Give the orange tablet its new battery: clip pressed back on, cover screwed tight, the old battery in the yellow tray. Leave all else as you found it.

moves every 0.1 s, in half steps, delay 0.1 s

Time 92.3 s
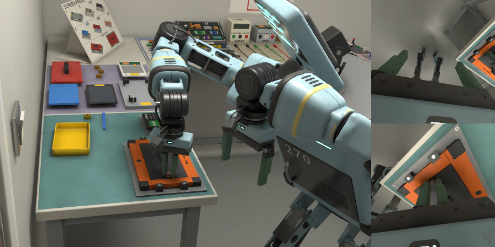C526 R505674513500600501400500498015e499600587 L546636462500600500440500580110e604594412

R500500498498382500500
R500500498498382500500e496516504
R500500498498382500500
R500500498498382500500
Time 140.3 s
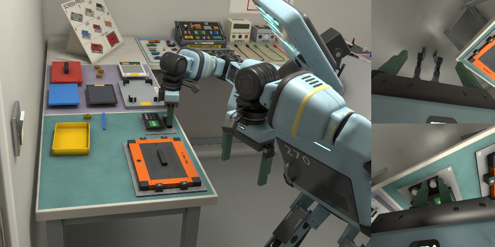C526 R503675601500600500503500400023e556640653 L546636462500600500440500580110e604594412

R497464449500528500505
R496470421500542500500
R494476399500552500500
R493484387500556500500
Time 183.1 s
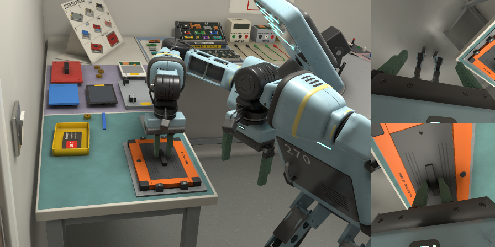C526 R499670537500600500404500473025e505618616 L546636462500600500440500580110e604593412

R505478591500456500500
R505486609502450500500
R507492617502448500500
R506496621502448500500
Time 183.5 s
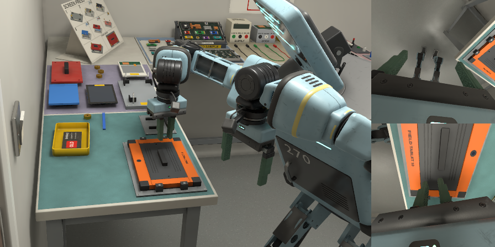C526 R500666558500600500418499442022e520627634 L546636462500600500440500580110e604594412

R506500621502448500500
R507504617502448500500e597558560
R505508609502448500500e592542545
R505510597502446500500e583522534
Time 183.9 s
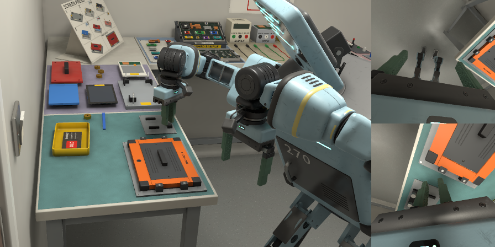C526 R502666584500600499447499415022e541639648 L546637462500600500440500580110e604594412

R504514579502446500500e574502527
R504516561502450500500e562492522
R500520536502458500500e541486514
R500520518502470500500e522492506
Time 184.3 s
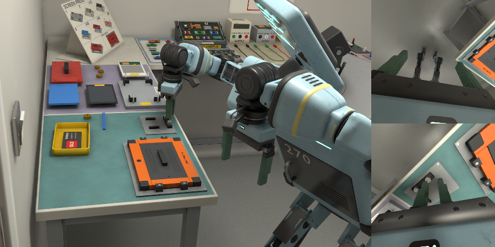C526 R503669600500600500483500401022e554639653 L546636462500600500440500580110e604593412

R499510508500484500500
R500504502
hold
hold
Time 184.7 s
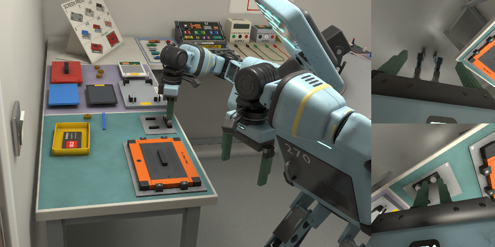C526 R503671601500600500494500400022e556639653 L546637462500600500440500580110e604593412

R500512498
R500524498
R502524500
R502520500
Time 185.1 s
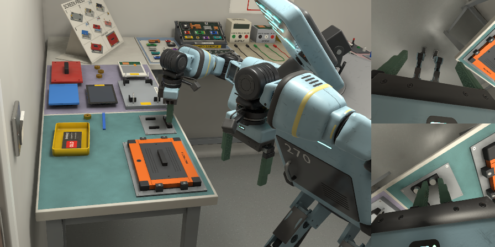C526 R503675601500600500494500400022e557639653 L546636462500600500440500580110e604593412

R500514500
R500508500
hold
hold
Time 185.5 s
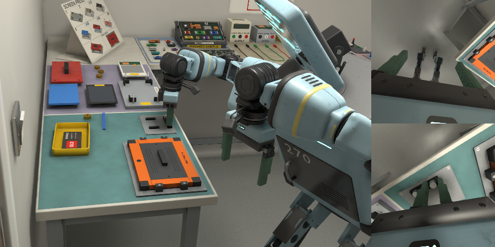C526 R503677601500600500494500400022e557639653 L546636462500600500440500580110e604593412

R498500500500500502478
hold
R500500500
hold
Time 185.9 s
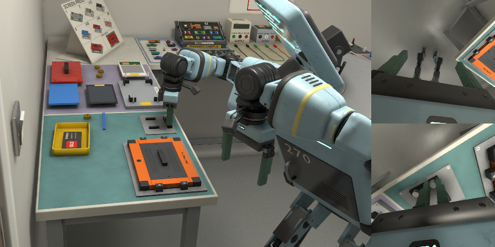C526 R503677601499600500494500400014e557639653 L546636462500600500440500580110e604593412

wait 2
R500484500500488498500
R499468494500476498500
R493460469502466500500
R486460440502460500500
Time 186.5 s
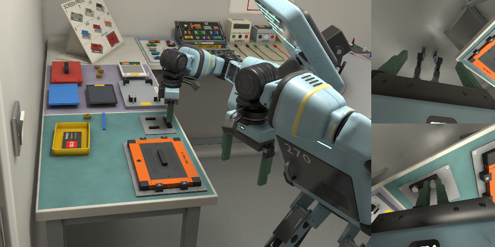C526 R503671598500600500510500400014e553638652 L546636462500600500440500580110e604593412

R481466412500456500500
R474476393498456500500
R475486389500456500500
R476494393500456500500
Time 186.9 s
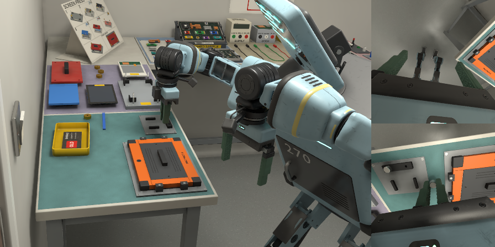C526 R498666576500600501542501409014e530631643 L546636462500600500440500580110e604593412

R481498410498456500500
R483502428498458500500
R489508451498464500500
R493514469500472500500
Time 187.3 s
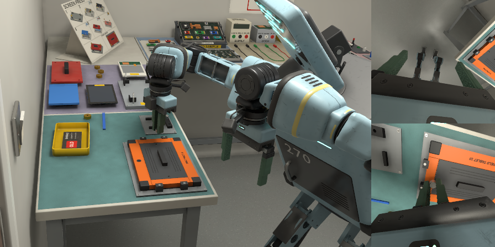C526 R494666560500600501568500427014e517625632 L546636462500600500440500580110e604593412

R497510486500484500500
R498502496
hold
hold
R500512502
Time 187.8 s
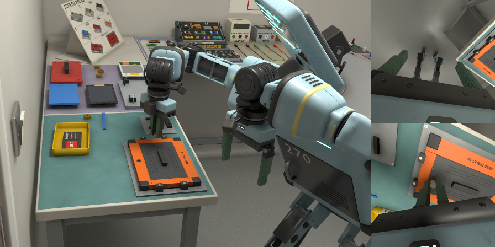C526 R493667558500600500573500432014e516625630 L546636462500600500440500580110e604593412

R502522502498500500500
R502522500
R500516500
R500512500
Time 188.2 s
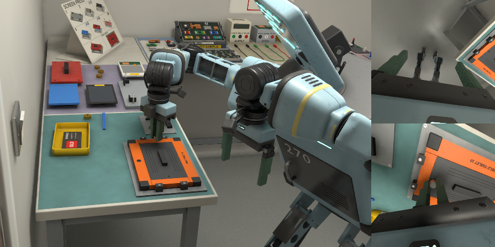C526 R493672558500600500573500432014e516626631 L546636462500600500440500580110e604593412

R500510500
R500508500
R500506500
hold
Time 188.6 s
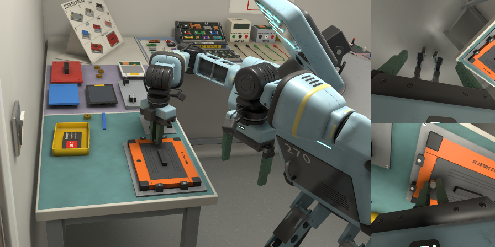C526 R493673558500600500573500432014e517626631 L546636462500600500440500580110e604593412

hold
R500500500
hold
R500500500500508500500
R500500500500548500500
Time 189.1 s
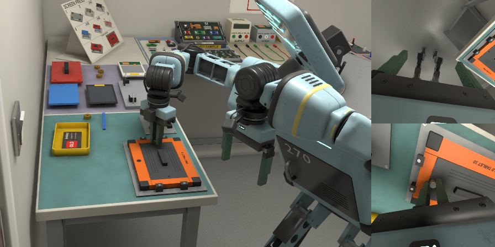C526 R493674558500600500572500430014e517626632 L546636462500600500440500580110e604593412

R500500500500592500500e500504500
R500500500500612500500
R500500500500616500500
R500500500500616500500
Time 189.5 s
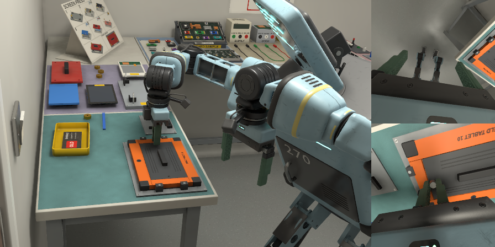C526 R493674558500600500502500400014e517627632 L546636462500600500440500580110e604594412

R500500500500616500500
R500500500500616498500
R500500500500616498500
R500500500500618500500
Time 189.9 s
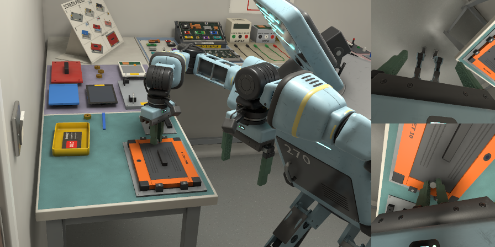C526 R493674558500600500424500435014e516626631 L546636462500600500440500580110e604594412

R500500500500618500500
R500500500500616500500e500508500 Le500500498
R500500500500616500500
R500502500498624500500
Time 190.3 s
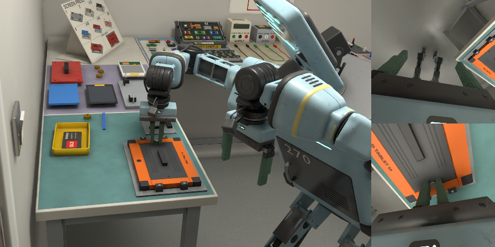C526 R494674558500600500401500516014e516627631 L546636462500600500440500580110e604594412

R500500500498622500500
R500498500500618500500
R500498500500616500500
R500498500498616500500
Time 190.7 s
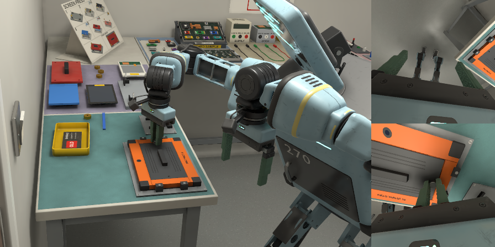C526 R494674558500600500452500588014e517627631 L546636462500600500440500580110e604594412

R500498500498616500500
R500498500500618500500
R500498500500618500500
R500498500498616500500
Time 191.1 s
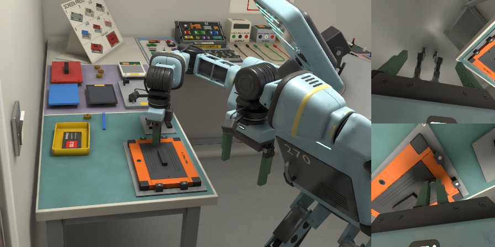C526 R494674558500600500538500593014e517626631 L546636462500600500440500580110e604594412

R500498500498616500500
R500498500498616500500
R500498500500608500500
R500498500500568500500
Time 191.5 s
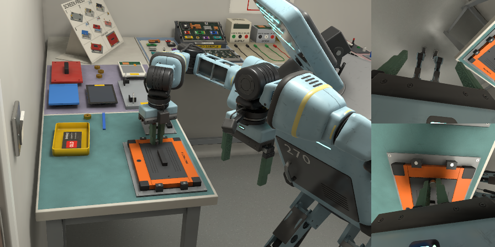C526 R494674558500600500595500532014e516626631 L546636462500600500440500580110e604594412

R500498500500524500500
R500498500500504500500
hold
R500498500500492500510
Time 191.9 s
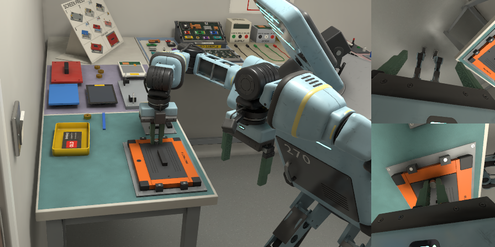C526 R494674558500600500598500521014e517626631 L546636462500600500440500580110e604594412

R500498500500454500506
R500498500500410500500
R500500502500390500500
R500500500500388500500
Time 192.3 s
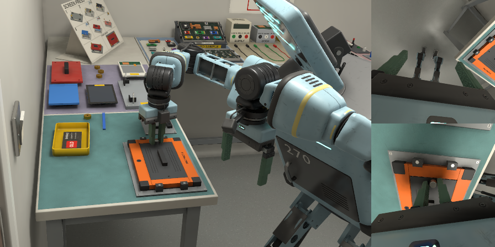C526 R493674558500600500571500570020e517626632 L546636462500600500440500580110e604594412

R500500500500388500500
R500500500500388500500
R500500500500388500500
R500500500500388500500
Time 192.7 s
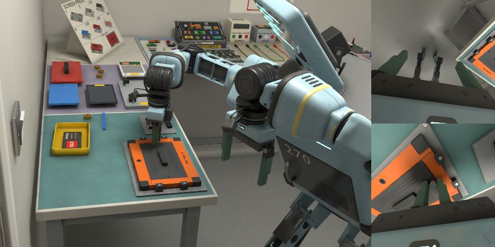C526 R494674558500600500494500600020e517626632 L546636462500600500440500580110e604594412

R500500500500388502500
R500500500500388502500
R500500500502388500500
R500500500502388500500
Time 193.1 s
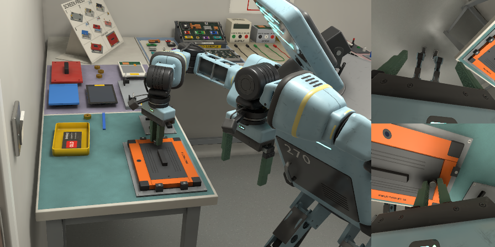C526 R493674558500600500415500552020e517625632 L546636462500600500440500580110e604594412

R500500500500388500500
R500500500500386500500
R500500500500386502500
R500500500500388502500e498506502
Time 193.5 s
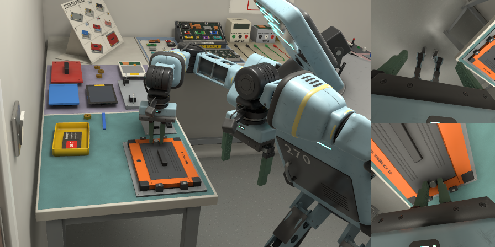C526 R494674558500600500402500480020e517625632 L546636462500600500440500580110e604594412

R500500500500388500500
R500500500500388500500
R500500500500388502500
R500500500502388502500
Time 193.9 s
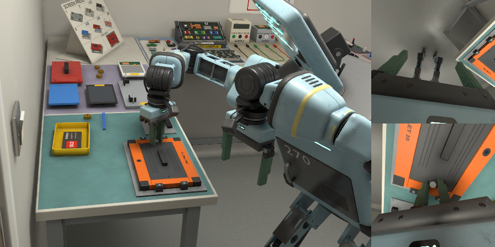C526 R494674558500600499451499413020e517626632 L546636462500600500440500580110e604594412

R500500500502388500500
R500500500500388500500
R500500500500388500500
R500500500500388500500
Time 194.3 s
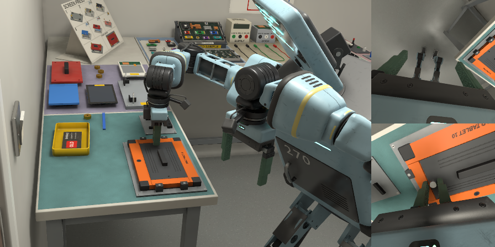C526 R494674558500600500533500406020e517625632 L546636462500600500440500580110e604594412

R500500500500394500490
R500500500500464500500
R500500500500554500500
R500500500500600500500
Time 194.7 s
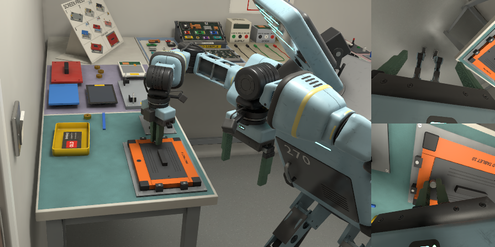C526 R494674558500600500554500416015e517625632 L546636462500600500440500580110e604594412

R500500500500610500500e500508500 Le500500498
R500500500500612500495
R500500500500620500504
R500500500500616500500
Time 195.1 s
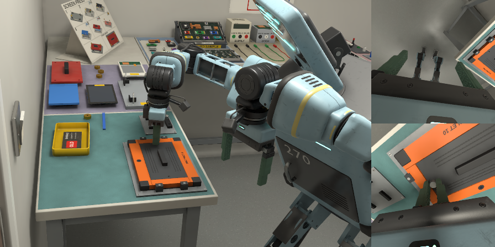C526 R494674558500600500473500404015e517626631 L546636462500600500440500580110e604594412

R500500500500612500500
R500500500498612500500
R500500500498612500500
R500500500500614500500
